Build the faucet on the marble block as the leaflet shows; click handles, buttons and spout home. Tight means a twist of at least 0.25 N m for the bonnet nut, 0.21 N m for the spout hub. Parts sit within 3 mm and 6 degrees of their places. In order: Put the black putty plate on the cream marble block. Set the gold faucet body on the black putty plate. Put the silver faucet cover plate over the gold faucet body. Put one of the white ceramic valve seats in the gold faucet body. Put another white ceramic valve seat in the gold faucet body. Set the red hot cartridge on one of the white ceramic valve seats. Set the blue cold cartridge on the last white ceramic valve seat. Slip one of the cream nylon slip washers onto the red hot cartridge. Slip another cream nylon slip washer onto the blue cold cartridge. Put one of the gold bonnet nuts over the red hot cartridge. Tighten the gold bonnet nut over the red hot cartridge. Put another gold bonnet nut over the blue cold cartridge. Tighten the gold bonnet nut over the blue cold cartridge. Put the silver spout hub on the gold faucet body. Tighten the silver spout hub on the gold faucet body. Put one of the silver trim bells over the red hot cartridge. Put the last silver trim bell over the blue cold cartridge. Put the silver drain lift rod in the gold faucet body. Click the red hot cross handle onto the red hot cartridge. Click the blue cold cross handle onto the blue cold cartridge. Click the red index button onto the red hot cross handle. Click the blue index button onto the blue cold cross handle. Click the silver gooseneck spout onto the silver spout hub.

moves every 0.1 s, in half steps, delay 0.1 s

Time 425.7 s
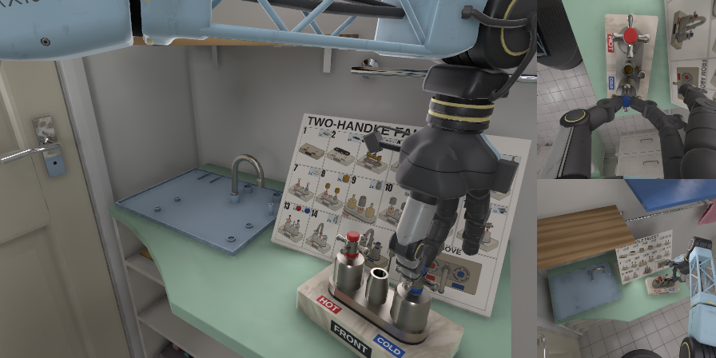C524 R547566337495600499575504566010t500481675i530595676m500515677r470595676e443498297

R500506500t500505499m500493498
R500502500t500499500m500500501r500501500
Rm500501500
Rt500499499
Rm500500499
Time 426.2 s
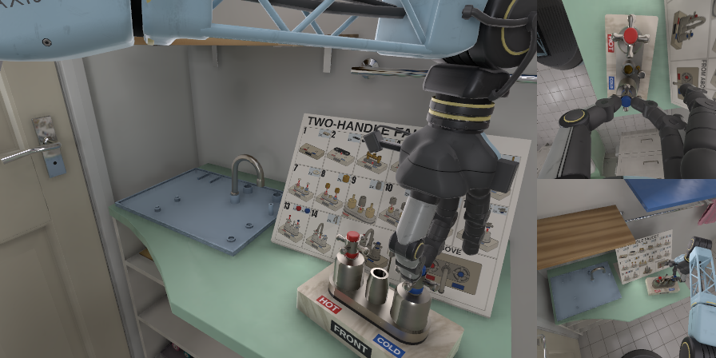C524 R547566337495600499575504566015t500479675i530595676m500517678r470596676e443498297

Rt500497500m500502500
Rt500493500i500510495m500507500r500509495
Rt500492500i500516491m500509500r500516491
Rt500495501i500517490m500506501r500520487
R500496500t500499501i500515490m500505501r500515489
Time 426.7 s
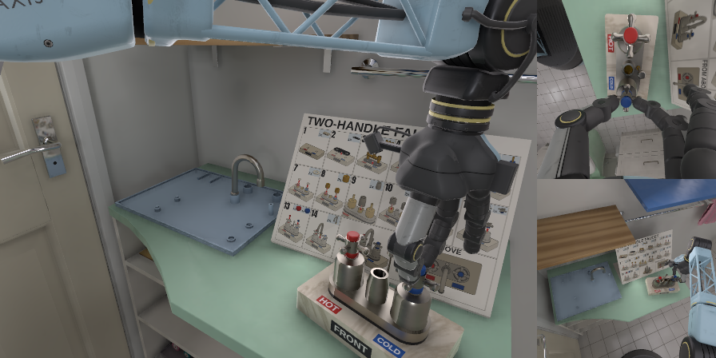C524 R547566337495600499575505566026t500473675i530606670m500522677r470608670e443498297

R499484502i500511492r500512490
R497470503502498501500i500509494m500504501r500508493
R487468513503496499500i500506495m500501501r500506496
R477474526503492497500i500504496m500499500
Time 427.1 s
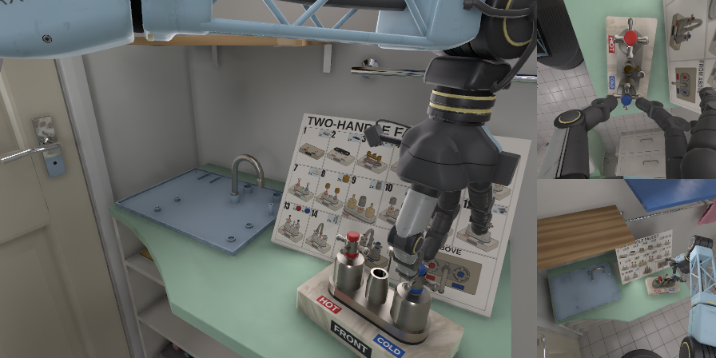C524 R547562337495600500574504567030t500473676i530622660m500526678r470622658e442497297

R461482548504486493500
R448488561505482491500i500503497
R438490572506480489500i500503497
R434494577506478489500i500503497
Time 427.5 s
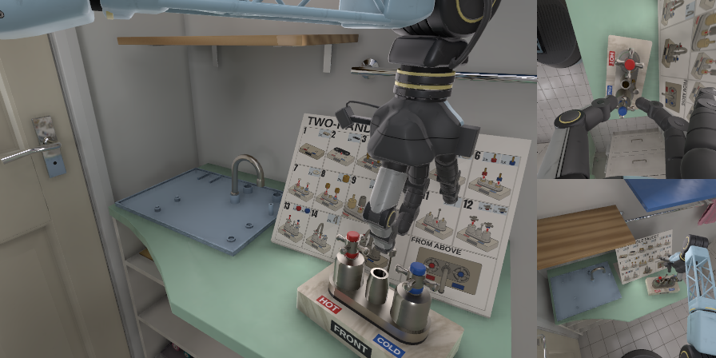C524 R539559346499600502568499573029t500473676i530619662m500526678r470624657e436495296

R431496580504478489500i500503497
R432496578504478489500i500503497
R431496580506476487500
R432498578506476487500
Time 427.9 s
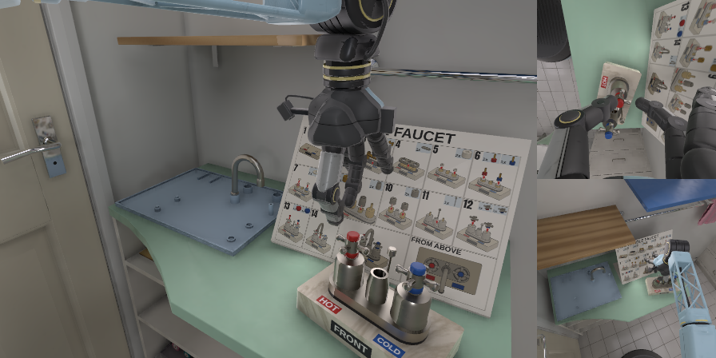C524 R523558366508599506552490585029t500473676i530616664m500525678r470624657e422490295

R431500580504478489500
R433502581502478488500i500506495
R433502581503476486500
R433500581504476487500
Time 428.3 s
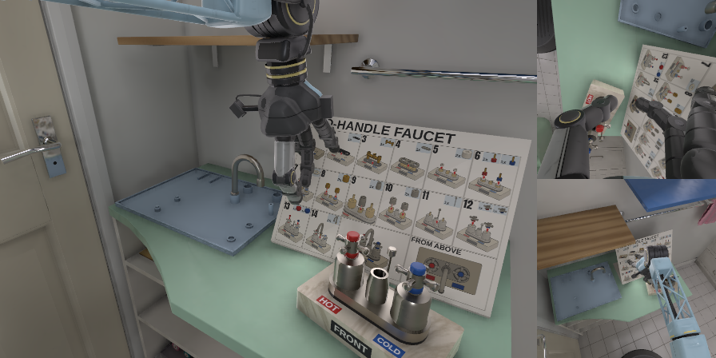C524 R508558383516598511535484592029t500473676i530617664m500525678r470624657e415489294

R435504582503478486500i500505496
R435504582501478485500i500505496
R434504583501476485500i500505496
R436506584501476485500i500504496
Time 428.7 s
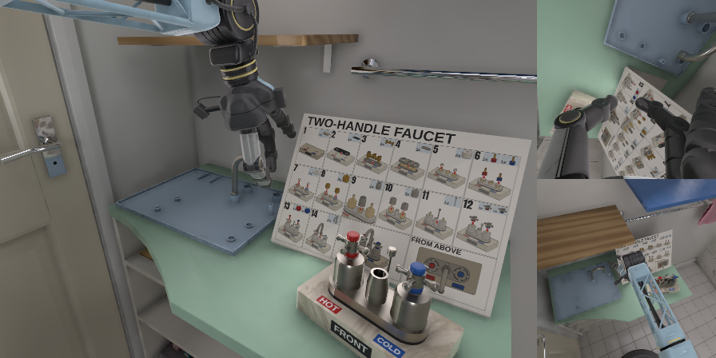C524 R494559401525596515517480597029t500473676i530622660m500525678r470624657e412488297

R440510585501478485500
R440510585499476485500i500503497
R442512586499476485500
R446514587499476483500
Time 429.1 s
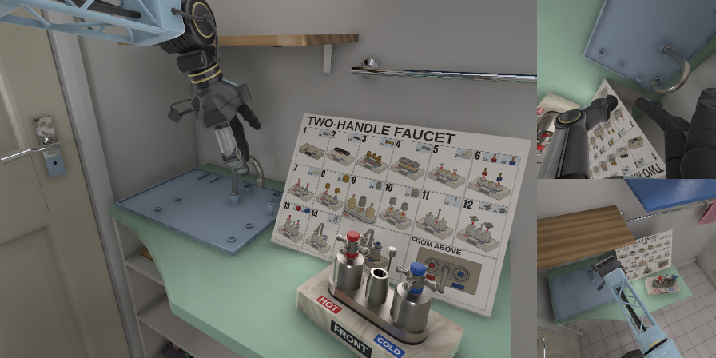C524 R481561420532593519497481598029t500473676i530622660m500525678r470624657e411490303

R452522587496476482500i500504496
R460526588496474482500
R477534581494474481500
R495538566493478483500i500504496
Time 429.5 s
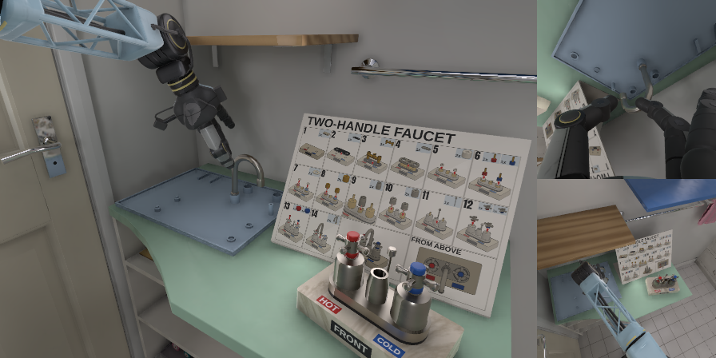C524 R472565439540589523477486596029t500473676i530622659m500525678r470624657e412494315

R509544554494480485500
R516544539496484486500
R514540522497490491500
R509532509499494496500
